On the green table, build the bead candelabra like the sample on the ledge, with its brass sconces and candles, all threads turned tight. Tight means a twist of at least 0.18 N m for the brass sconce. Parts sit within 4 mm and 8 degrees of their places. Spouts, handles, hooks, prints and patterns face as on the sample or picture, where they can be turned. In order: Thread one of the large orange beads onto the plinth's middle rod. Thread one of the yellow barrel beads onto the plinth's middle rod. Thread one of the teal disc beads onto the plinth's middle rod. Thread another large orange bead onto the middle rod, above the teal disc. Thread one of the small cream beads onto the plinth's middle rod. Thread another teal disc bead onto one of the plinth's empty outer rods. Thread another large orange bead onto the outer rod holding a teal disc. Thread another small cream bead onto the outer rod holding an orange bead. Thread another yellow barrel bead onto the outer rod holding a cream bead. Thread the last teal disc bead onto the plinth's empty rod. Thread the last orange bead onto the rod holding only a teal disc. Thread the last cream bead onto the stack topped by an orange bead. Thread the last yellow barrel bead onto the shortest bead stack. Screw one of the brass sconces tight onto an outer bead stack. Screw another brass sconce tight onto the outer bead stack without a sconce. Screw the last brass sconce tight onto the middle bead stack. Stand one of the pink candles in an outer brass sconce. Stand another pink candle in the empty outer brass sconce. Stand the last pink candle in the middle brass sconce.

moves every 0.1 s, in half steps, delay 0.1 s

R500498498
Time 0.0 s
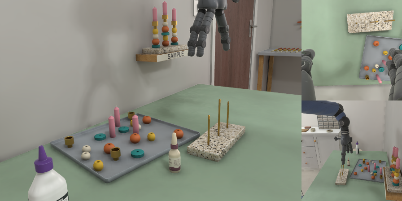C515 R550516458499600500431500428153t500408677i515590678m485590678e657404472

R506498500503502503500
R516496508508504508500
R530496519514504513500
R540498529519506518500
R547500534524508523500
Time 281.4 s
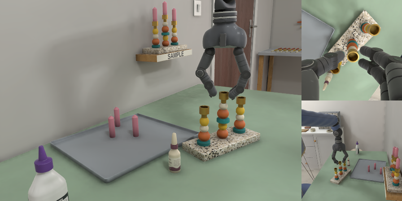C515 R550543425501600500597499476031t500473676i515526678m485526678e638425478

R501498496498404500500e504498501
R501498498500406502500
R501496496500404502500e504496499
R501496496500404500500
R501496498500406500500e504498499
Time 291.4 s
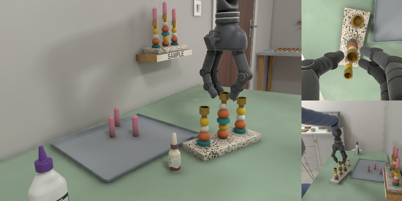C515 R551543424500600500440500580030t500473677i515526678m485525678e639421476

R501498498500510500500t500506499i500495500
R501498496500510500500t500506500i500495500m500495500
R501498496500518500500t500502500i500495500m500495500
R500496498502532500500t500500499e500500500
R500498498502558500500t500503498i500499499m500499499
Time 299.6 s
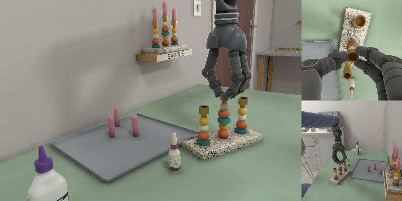C515 R551544425500600500547500412013t500481675i515516677m485516677e639428479

R503508497502594500500e501514506
R503508497502582500500e501516506
R503508497500570500500e501514504
R501508498500560500500e503512505
R501508498500552500500e501512504
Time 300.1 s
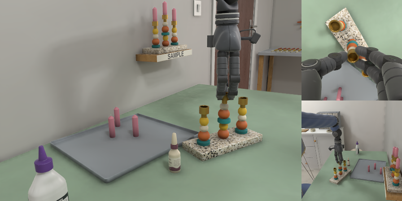C515 R551544425500600500477500403012t500481675i515516677m485516677e640429479

R501508498500532500500
hold
R501508498502504500500
hold
hold
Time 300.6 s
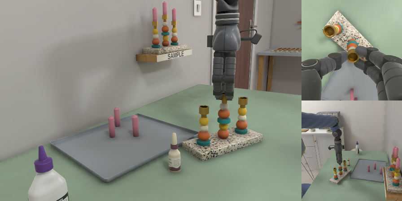C515 R551544425500600500464500407012t500481675i515516677m485516677e640429479

R501504498500502500500t500522490i500483493m500483493
R501502498t500509497i500493498m500493498
R501500498t500499500i500501500m500501500
R501498498t500498500i500502500m500502500
R501498498t500497500i500503500m500503500
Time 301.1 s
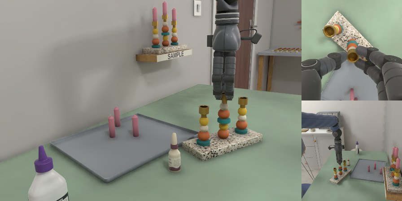C515 R551544425500600500464500407016t500480676i515518677m485517677e640429479

Rt500497500i500503500m500503500
Rt500493500i500508500m500508500
Ri500508501m500510501
Rt500496501m500507501
R501492498i500501501m500501501
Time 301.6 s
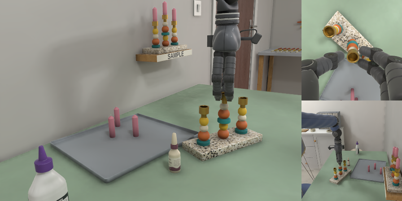C515 R551544425500600500463500407032t500472676i515527678m485527678e640429479

R500472498t500507499i500494499m500493499
R488454503t500503500i500497500m500497500
R461450518t500509497i500493498m500493498
R432458533t500499501i500501501m500501501e466476486
R414480544e449480484
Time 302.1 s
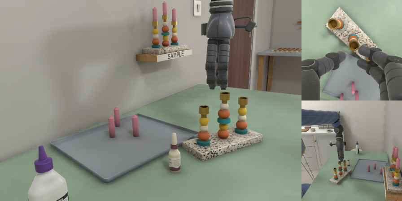C515 R546535428500600500464500407022t500478675i515522677m485522677e640426478

R407498548m500503501e438492484
R407510548i500501500e435502487
R407516548e431506486
R407522548e429510487
R409526547e426516485
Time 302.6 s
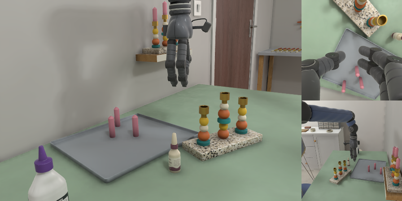C515 R521537441501600499463499407026t500475677i515524678m485524678e623423473

R411530547e426518483
R411532547e425522481
R411532547e420526478
R413534546e422530478
R412538544e420534475
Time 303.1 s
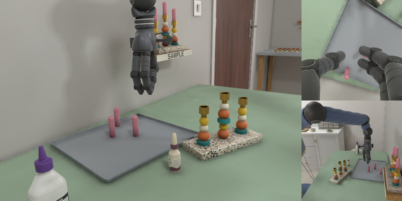C515 R496545454501600499464499407027t500475677i515524678m485524678e601427467

R414540544e417538471
R416542543e418542469
R423542540
R439538529e439554480
R462532520e459558494
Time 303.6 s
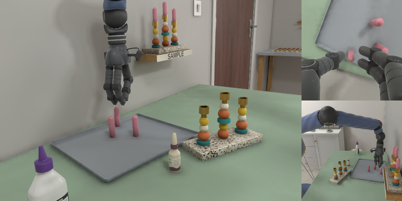C515 R472558467501600499463499407027t500475677i515524678m485524678e577438458

R483518508e482538500
Re492520502
hold
R501496498
R500502500
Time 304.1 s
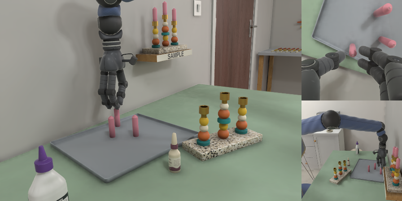C515 R470560468500600500464500407027t500475677i515524678m485524678e575442458

R502516500
R501530498
R501536498
R501532498
R501522498
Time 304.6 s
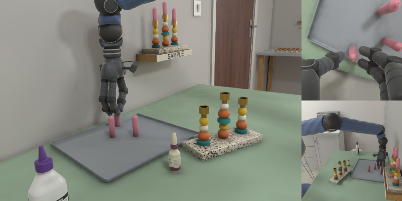C515 R470567468500600500463500407027t500475677i515524678m485524678e574446459

R501510498
R501502498
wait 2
Rt500501500i500499500m500499500
Rt500505500i500495500m500495500
hold
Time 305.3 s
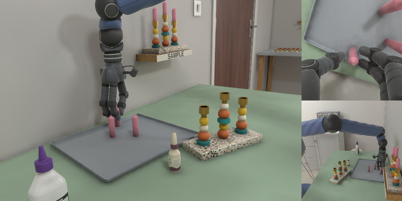C515 R470570468500600500463500407024t500476677i515523678m485523678e574448460

Rt500505500i500495500m500495500
Rt500505500i500495500m500495500
Rt500505500i500495500m500495500
Rt500505500i500495500m500495500
Rt500505500i500495500m500495500
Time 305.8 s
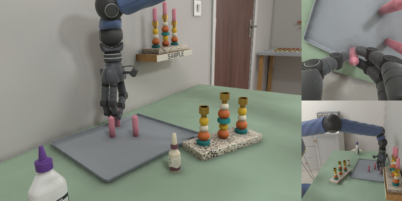C515 R470570468500600500463500407011t500483677i515516678m485517678e574448460

Rt500500499i500495500m500499500
Rt500503499i500498499m500497499
Rt500506497i500496498m500495498
R501492498i500498498m500496498
R501486498t500505498m500497499
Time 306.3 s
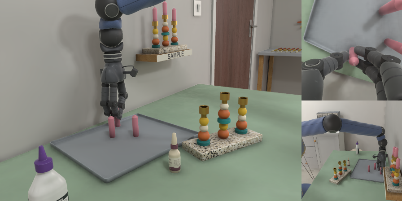C515 R470570468500600500463500407008t500484677i515514678m485515678e574448460

R507468496
R515448492e510474500
R537438485e532464511
R564440474m500496498e558464527
R583448471i500497499e575470535
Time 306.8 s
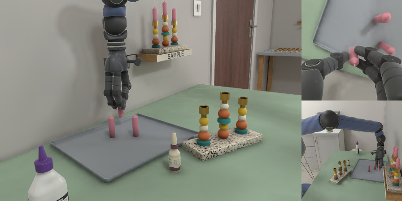C515 R475559466500600500463500407008t500485676i515514678m485515678e579441461

R591452467t500505498i500496499e577474535
R592458465t500506498e576480533
R592460465e576484531
R594462464e577488528
R592464465m500495498e577492526
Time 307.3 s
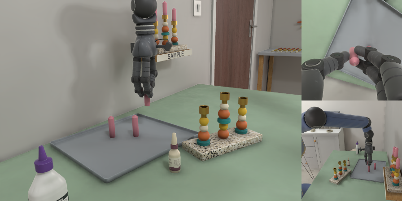C515 R502547457499600501464500407007t500485676i515514678m485515678e607432472

R594466464e576494524
R594468464e576498522
R596468464e577498520
R596468464e579500518
R596470464e576504516
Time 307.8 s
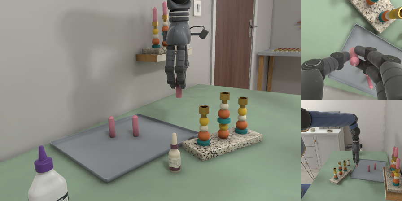C515 R525540449499600500464500407007t500485676i515514678m485515678e626431477

R598472463e578510516
R596472462e578512514
R596474462e577514512
R594476464e575518510
R596480464e576520508
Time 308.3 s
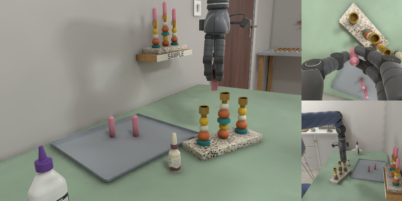C515 R551533439499600501464500407007t500485676i515514678m485515678e648432481

R581488470e563516505
R562496474e548510503
R535502485e529506501
R515500492e511508501
Re502506501
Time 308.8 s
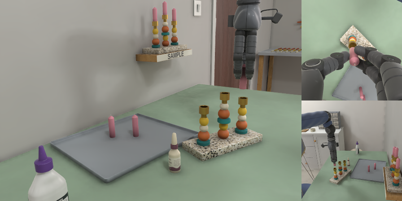C515 R567532433499600500464500407007t500485676i515514678m485515678e663435482

hold
R501498498500498498500
R503506497
R503520497
R503526497
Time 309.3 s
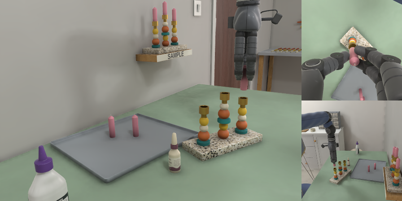C515 R568534433501600500464500407007t500485676i515514678m485515678e662436482

R503524497
R501518498
R500512498
R500506498
R500504500
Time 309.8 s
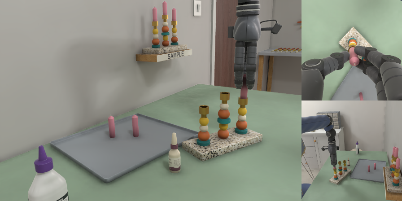C515 R568539433501600500464500407007t500485676i515514678m485515678e661438483

R502502500
hold
hold
hold
R501502498t500510496i500492497m500492498
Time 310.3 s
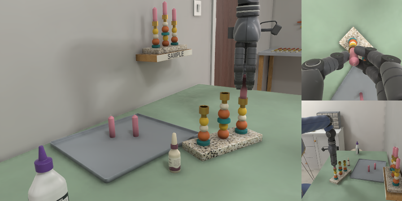C515 R568539434500600500464500407007t500485676i515514678m485515678e662439483

R501504498t500518492i500486494m500486495
R501506498t500522489i500483492m500483493
R501508498m500483493
R501512498t500520490m500482493
R501514498e503508503
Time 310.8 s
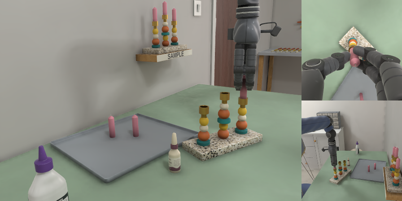C515 R568541434500600500464500407003t500487675i515511677m485515677e661439483

R503516497i500486494e502506501
R503518497
R503518497
R501516498
hold
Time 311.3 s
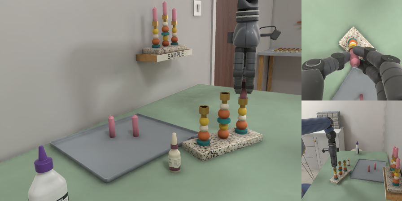C515 R568543434500600500464500407003t500487675i515511676m485514677e661439483

R503510497
hold
hold
R504512499
R504516499
R504518499
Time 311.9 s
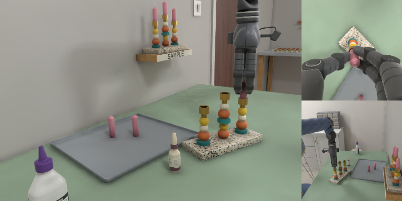C515 R568543434500600500464500407003t500488675i515511676m485514677e661440484

hold
R502518500
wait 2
R501512498t500510496i500493497m500491497
R501506498t500499500i500499500m500499500
R501502498t500499500i500501500m500501500
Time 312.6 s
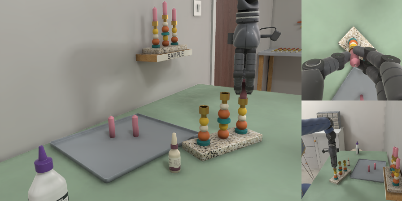C515 R568543434500600499464499407004t500487675i515512676m485515677e662440484

R501500498t500497500i500503500m500502500
Rt500497500i500504500m500504500
R501498498t500492500i500510501m500507500
R501472498t500491501i500512502m500508500
R500440498i500513502m500508500e513478493
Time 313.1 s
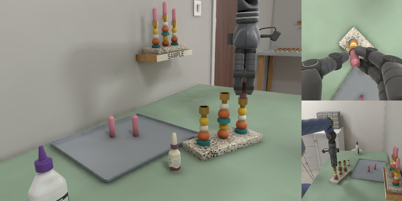C515 R568541434500600500464500407019t500479675i515519677m485522678e662440484

R487418499t500496501i500506501m500503500e505462488
R467416500t500498501i500502501m500500501e487444483
R435450506i500499500e453436479
R408488510m500498500e421450480
R398516513i500499500e410474487
